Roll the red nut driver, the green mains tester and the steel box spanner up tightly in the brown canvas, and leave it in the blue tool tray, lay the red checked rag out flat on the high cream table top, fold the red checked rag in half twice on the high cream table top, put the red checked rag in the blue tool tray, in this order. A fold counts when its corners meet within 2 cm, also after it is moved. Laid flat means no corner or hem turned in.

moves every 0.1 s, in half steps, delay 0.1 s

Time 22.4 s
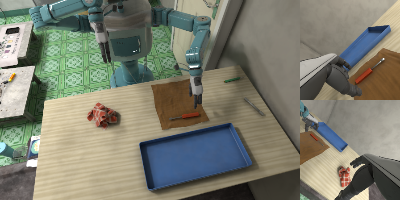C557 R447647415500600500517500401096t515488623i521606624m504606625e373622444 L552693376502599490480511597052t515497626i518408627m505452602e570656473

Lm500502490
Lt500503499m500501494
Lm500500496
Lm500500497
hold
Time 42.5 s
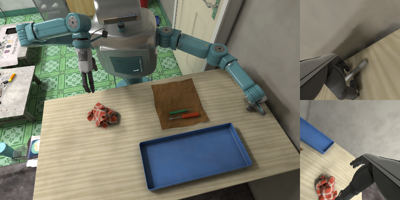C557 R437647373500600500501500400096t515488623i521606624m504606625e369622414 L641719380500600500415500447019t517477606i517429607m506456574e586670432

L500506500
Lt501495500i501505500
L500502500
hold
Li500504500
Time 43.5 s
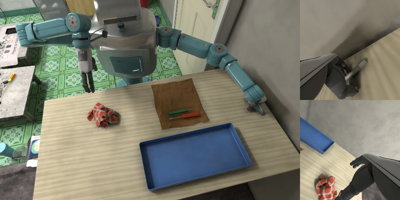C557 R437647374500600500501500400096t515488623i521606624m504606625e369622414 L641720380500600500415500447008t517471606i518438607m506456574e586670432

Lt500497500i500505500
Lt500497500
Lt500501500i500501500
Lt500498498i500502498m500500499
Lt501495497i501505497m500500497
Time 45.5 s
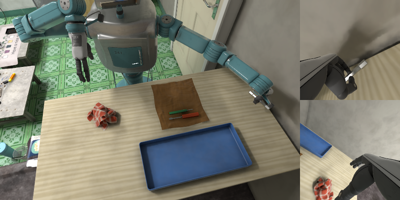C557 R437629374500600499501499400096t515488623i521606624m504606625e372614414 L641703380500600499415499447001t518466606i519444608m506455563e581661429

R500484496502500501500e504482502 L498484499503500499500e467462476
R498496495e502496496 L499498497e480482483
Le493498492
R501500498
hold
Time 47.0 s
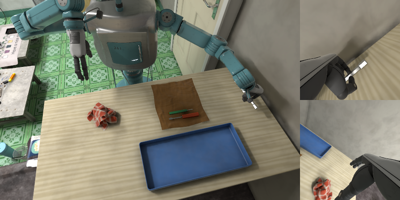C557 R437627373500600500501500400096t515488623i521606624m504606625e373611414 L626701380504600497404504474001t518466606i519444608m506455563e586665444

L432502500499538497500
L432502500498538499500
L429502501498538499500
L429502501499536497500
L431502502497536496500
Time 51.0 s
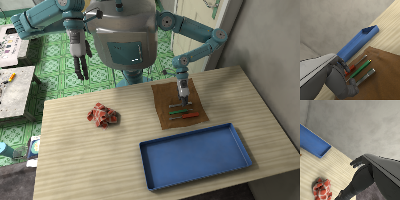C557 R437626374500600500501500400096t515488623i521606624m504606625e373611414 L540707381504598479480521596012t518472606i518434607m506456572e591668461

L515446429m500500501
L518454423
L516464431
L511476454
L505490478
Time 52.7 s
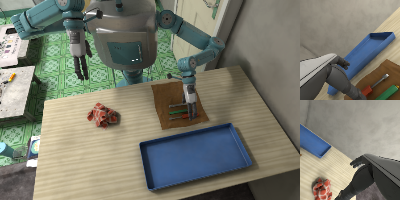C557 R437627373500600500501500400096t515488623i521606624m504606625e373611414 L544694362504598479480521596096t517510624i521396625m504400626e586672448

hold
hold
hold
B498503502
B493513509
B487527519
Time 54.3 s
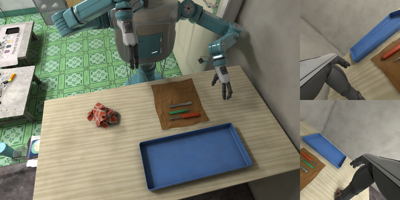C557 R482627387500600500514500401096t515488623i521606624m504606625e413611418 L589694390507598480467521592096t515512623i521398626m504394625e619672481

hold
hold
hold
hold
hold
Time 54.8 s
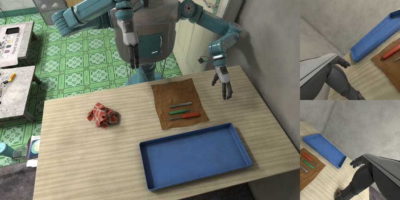C557 R482627387500600500515500401096t515488623i521606624m504606625e413611418 L589694391507598480467521592096t515512623i521398626m504394625e619672481

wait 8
R513526489500496500500t500501501i500499501m500498500e497500501 L487508477504508500500t500494502i500499500m500502500
R525554475500494500500t500507501i500493501m500493500e503508495 L474516450509518500500t500488501i500505500m500507500
R534576461500492500500t500511501i500488501m500488500 L460524425514526503500t500485501i500509500m500512500
R538586457500490500500t500515501i500486501m500488500 L454528415517532502500t500489500i500510500m500512500
R540588458500490500500t500513500i500488500m500488500 L452530411515534501500t500490500i500509500m500512500
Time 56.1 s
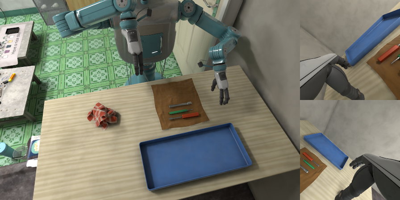C557 R486636383500600500518500402089t515495624i521598625m504599625e414613417 L584697382504599485477515596083t515501625i521404626m504400625e614675472

R540588458498490499500t500512500i500489500m500488500 L451528413515532501500t500488500i500510500m500512500
R540588458498490499500t500513500i500490500m500488500 L457524423512528502500t500487500i500509500m500512500
R540590458498488499500t500513500i500489500m500488500e525556477 L465520437511524501500t500489500i500509500m500512500
R540588458499488497500t500511500i500489500m500488500e529556479 L481512463506514501500t500492500i500510500m500512500
R540588458500490500500t500506499i500495499m500498499e532556483 Lt500500499i500501500m500501500
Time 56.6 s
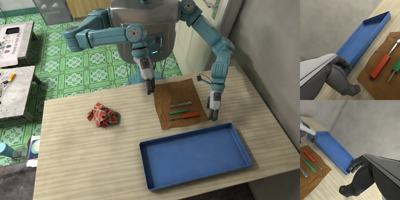C557 R497659371499600500527500404050t515515624i521579626m504580625e420626411 L573704362500600499504501600049t515484625i521419626m504420625e600676451

R540586458500490500500t500498500i500498500m500499500e534552486 Lt500495499i500504499m500502499
R542588459498490499500t500498500i500499500m500499500 Lt500498500i500504500m500503500
R541588456498490499500t501510499i500492499m500494500 Lt500498500i500505499m500503500
R539588455498490499500t500501500i500499500m500498500 Li500502500
R540588458498490499500t500505500i500497500m500498500 Lt500498500i500502500
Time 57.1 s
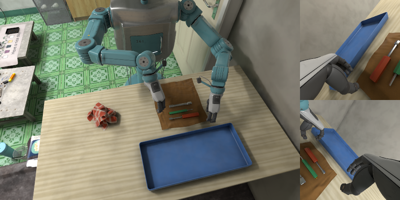C557 R507682360499600500536500407037t515521624i521571625m504574625e429639407 L572704360500600499506501600037t515479624i521427626m504427625e599676450

R539586460498490499500t499497500i500503500m500501500 Lt500494499i500504499m500502499
R536578462498490499500i500502500 Lt500499500i500501500m500501500
R531566467498492499500t500498500 Lt500502500i501499500
R517540480
Rm500499500 Li500499500
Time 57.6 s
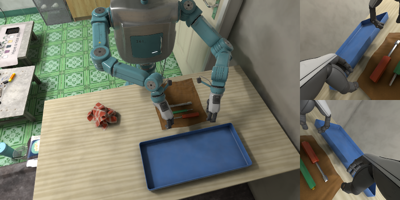C557 R517703350499600499544500410036t515522624i521572625m504573625e442651408 L572704360500600499506501600033t515476624i521429625m504428625e599676450

L500500500
R500498500
hold
hold
R499514502 L497516501
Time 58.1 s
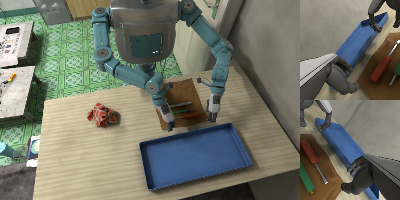C557 R518705349500600499545499411036t515521624i521572625m504572625e443652408 L572705360500600499506501600036t515478624i521428625m504427625e599676450

R498528504 L496530503
R498536504 L497536501
R499534502 L500532500
R500532500 L499532502
R500528500 L499528502
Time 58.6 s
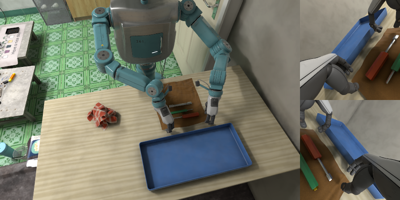C557 R517712350500600499545499411036t515521624i521572625m504572625e443655408 L571712361500600499506501600036t515478624i521428625m504427625e598678451

R500516500 L500516500
R500506500 L500506500
hold
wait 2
L500502500
R500502500 L500504500
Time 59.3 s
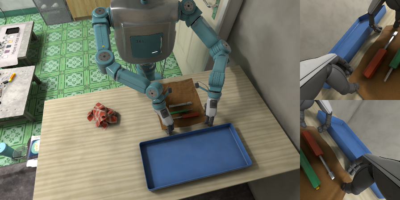C557 R518715350500600499545499411036t515521624i521572625m504572625e444657409 L571715361500600499506501600036t515478624i521428625m504427625e598680452

R500506500 L500506500
R500508500 L500506500
Rt500504500i500496500m500495500 L500508500t500496500i500504500m500505500
R500508500
Ri500495500m500495500 Li500504500m500505500
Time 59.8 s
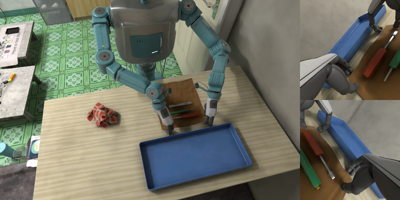C557 R518715350500600499545499411033t515522624i521570625m504569625e444658409 L571715361500600499506501600033t515478624i521430625m504430625e598680452

Rt500504500i500496500m500495500 Lt500496500i500504500m500505500
Rt500504500i500496500m500495500 L501510498t500496500i500504500m500505500
Rt500504500i500495500m500495500 Lt500496500i500504500m500505500
Rt500505500i500495500m500495500 L501508498t500495500i500504500m500505500
Rt500505500i500495500m500495500 Li500504500m500505500
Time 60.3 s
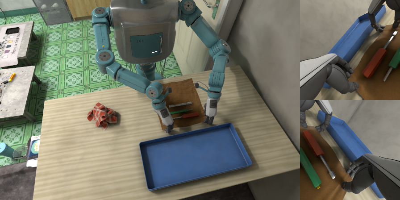C557 R518715350500600499545499411023t515524624i521563625m504562625e444658409 L571715361500600499506501600025t515476624i521436625m504438625e598680452

Rt500506500i500495500m500495500 Lt500494500i500505500m500505500
Rt501506500i500495500m500495500 Lt500494500i500505500m500505500
R499508497t501507500i500495500m500495500 Lt500493500i500505500m500505500
Rt501507500i500495500m500495500 Lt501493500i500505500m500505500
Rt500508499i500495500m500495500 Lt501492499i500505500m500505500
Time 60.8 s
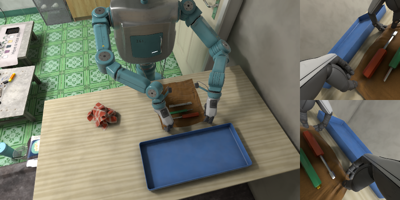C557 R518715350500600499545499411011t515529625i521556626m504554625e444658409 L571715361500600500506500600013t514472625i521443625m504445625e598680452

Rt500508499i500494500m500495500 Lt501491499i500505500m500505500
Rt500508499i500494499m500495500 Lt500492499i500506500m500505500
Ri500494499m500496500 Lt500493499i500506499m500505499
Rt500505500 Lt500494500i500506499m500503500
Rt500503499i500498499 L501508498t500494500
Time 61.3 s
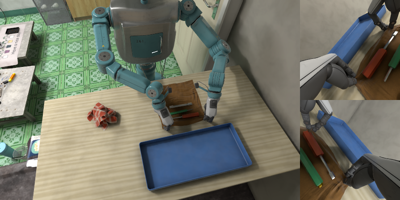C557 R518715350500600499545499411000t515536625i521549625m504548626e444658409 L571715361500600499506501600000t515464625i521451625m504453626e598680452

Rt501508498i499496499m500497499 Lt500493500
Rt501513496i499493497m500496498 Lt500495499
Rt501515496i499492497m500496498 Lt501490497i500503499m500503498
Lt501486495i499505497m500504497
Lt501485495i499506497m500505497
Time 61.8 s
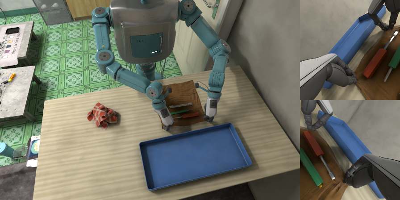C557 R518715350500600499545499411000t515537625i522548625m504547626e444658409 L571715361500600499506501600000t515462625i521454624m504453626e598680452

hold
R499502497 L501502498
R502492496 L501492498
R502484496 L499484497
R502480496 L497480496
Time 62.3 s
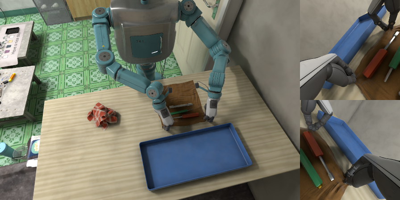C557 R518714350500600499545499411000t514537625i522548625m504547626e444657409 L571714361500600500506500600000t515460625i521453624m503454625e598680452

R501486498 L497486496
hold
hold
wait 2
R507498483 L502498483
R510492472 L502492470498500499500
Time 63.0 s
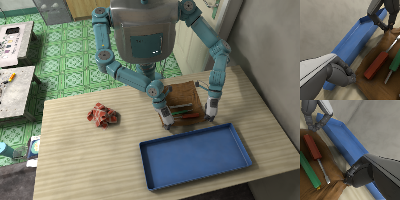C557 R518712349500600499545499411000t514537625i522547625m504547626e444656408 L571712360500600499506501600000t515460625i521452624m503454625e598679451

R506476485496500498500 L501476485494500499500
R498460512492500498500 L495460513492500498500
R491454538488500498500 L493454539490500497500
R488462553489500499500 L491462552490500497500
R486478561489498499500 L488478561489504499500
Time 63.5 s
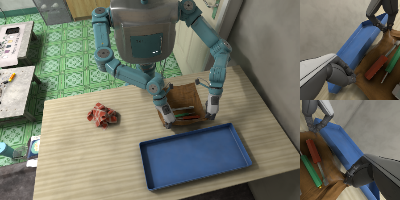C557 R519704349501600494545494411000t514537625i522547625m504547626e442652408 L570704360502600494506506600000t515460625i521452624m503454625e599677451

R486492565488494498500 L487492563488506498500
R487510563486490497500 L487510563487510495500
R488522557485488499500 L488522557485512494500
R491528547487490500500 L491528547487510495500
R493530539489494499500 L492530537490506497500
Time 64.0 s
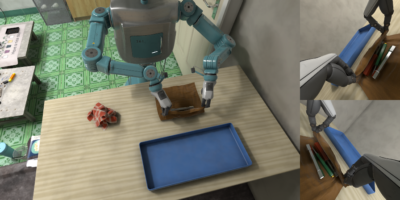C557 R515703365504598481550482415000t514537625i522547625m504547626e429651407 L567703375504598482513518598000t514460625i521452624m503454625e608681465

R493532530492498498500 L494532529492502498500
R496532525494500499500 L495532522494500499500
R497520514 L499520515
R500508504
hold
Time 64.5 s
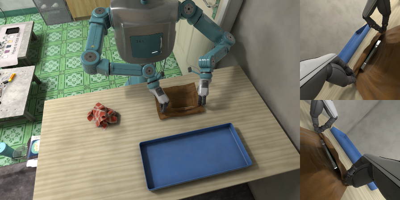C557 R514710372505597474551475418000t514537625i522547625m504547626e426657407 L566710382505597475515524596000t514460625i521452624m503454625e611684475

hold
hold
hold
R499502506503500499500 L499504506502500501500
R498506512506500501500 L498506512505500503500
R496508516508500502500 L496508516508500502500
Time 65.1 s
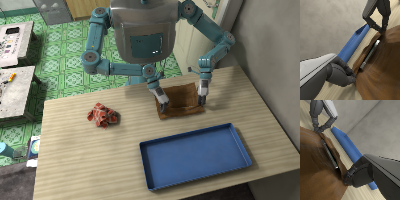C557 R514711373505597476551477417000t514537625i522547625m504547626e426657407 L566711383505597476515523596000t514460625i521452624m503454625e611684475

R496506516508500502500 L497506514506500501500t502488496i499507497m501503498
R496504512t502505498i499502500m500505500 L497506510504500500500t501496498i500499500m501495500
R498504508504500502500t501490499i500518502m500518501 L498504508504500500500t501512500i501488502m500481502
R498504504504500502500t501480499i500527501m500527500 L499502506504500500500t501522500i501473501m500470502
R498502504504500502500t501479500i500524500m501520500 L499500506504500502500t501522500m500479500
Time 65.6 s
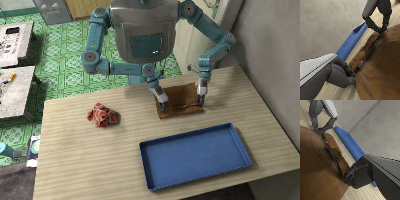C557 R513712376504598481552482416008t515534624i521556627m503558626e426657407 L565712386504598481515518597006t515465624i521446626m504442626e611683475

R499500506504500500500t500486500i500516499m501514499 L499500506504500502500i500482499m501487498
R499500511504500500500m500507499 L498502508504500500500
R496502516506502501500t500498500 L497502514506498501500m500497500e506490501
R494502520506502501500m500502500 L496502520508498502500
R494502524508502502500 L496500525508496502500m500499500
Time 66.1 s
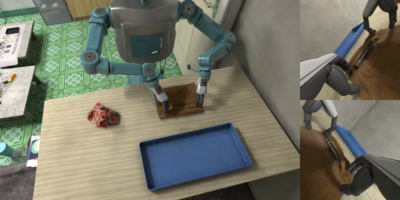C557 R513713379503599485551486415046t515516624i521577626m504577625e426656407 L565713389503599485514514598045t515483624i522423625m504423625e612682476

R496500525508504502500 L496502525508496502500
R496498525508504502500 L496500525508496502500
R497498528506504501500 L494498529506498501500
R491492538506506501500 L490492540506494501500
R488484553507508499500 L488484553505492503500
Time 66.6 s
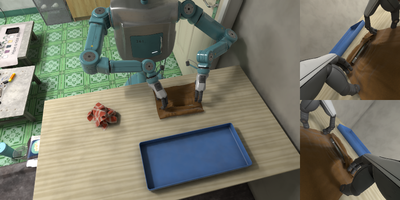C557 R511712387501600492548492413046t515516624i521577626m504577625e425656407 L563712398502600492510508599046t515484624i522423625m504423625e614681478

R488478561507510499500 L489478560505490503500
R486476565506510501500 L487476563508490502500
R488478561508508502500 L488478561508490502500
R489482551505508503500 L488480553506492501500
R493490530504506502500 L495490531
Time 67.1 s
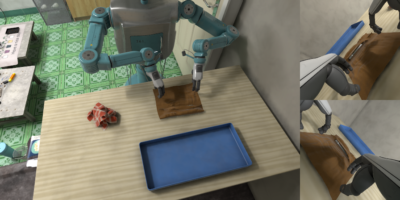C557 R508707402501600497541497409046t515516624i521577626m504577625e426654407 L560707412501600497502503600046t515484624i522423625m504423625e616678482

R499496511
L500500500
R500500500
hold
hold
hold
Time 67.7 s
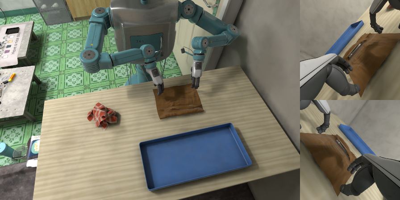C557 R507706404500600498540498408046t515516624i521577626m504577625e427654407 L559706415501600498501502600046t515484624i522423625m504423625e617677482

L498500499
hold
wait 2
R514498478501494498500 L497496471501504503500
R526496455505488496500 L496494444502508505500
R534494434505484494500 L494494420503512508500
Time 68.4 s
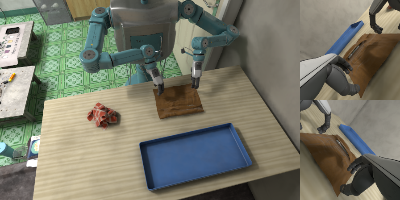C557 R508706403501600498541498409046t515516624i521577626m504577625e427653407 L559706413500600498502502600046t515484624i522423625m504423625e616678481

R537494429505484494500 L494492413503514508500
R539494426504482493500 L494490409503516508500
R539494426505482491500 L493492410501516507500
R535500433504484493500 L494498418501514507500
R530508443504486493500 L495504427501512507500
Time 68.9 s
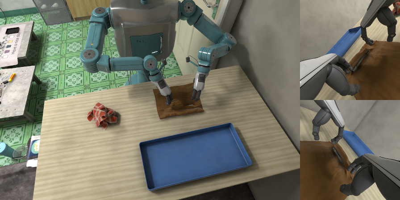C557 R518705385506600504554500416046t515516624i521577626m504577625e428653407 L557704391493600502515499599046t515484624i522423625m504423625e609680466

R520522461 L499516450
R509532478 L501526473
R502528496 L500526496
R499518511 L499518511
R497506519 L496510520
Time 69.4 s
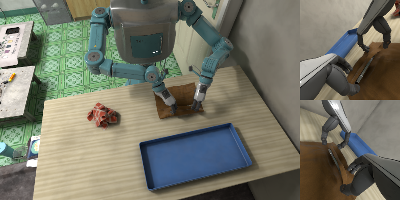C557 R523710376508599506559500419046t515516624i521577626m504577625e432656407 L556708380490599503520499598046t515484624i522423625m504423625e604682460

R495500522 L496506525
R493500521 L495506527
R494502520 L493508526
R496506520 L492508523
R497508519 L495508522
